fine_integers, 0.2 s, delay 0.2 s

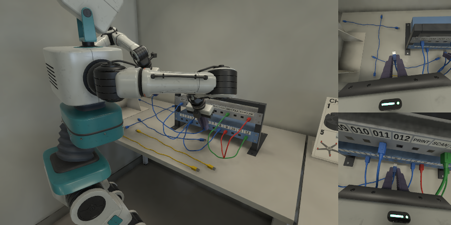R 573 -149 84, 48 13 -87, 26 -97 0, 13. L 441 125 240, 45 22 -87, 43 -90 0, 13. Base. Camera -152 -754 530, 58 73 -36, 78 -62 0
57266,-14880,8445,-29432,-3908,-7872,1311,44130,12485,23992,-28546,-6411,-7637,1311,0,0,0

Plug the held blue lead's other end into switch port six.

57493,-14759,8444,-29414,-3909,-7920,11,44110,12480,23998,-28551,-6406,-7635,18,0,0,0
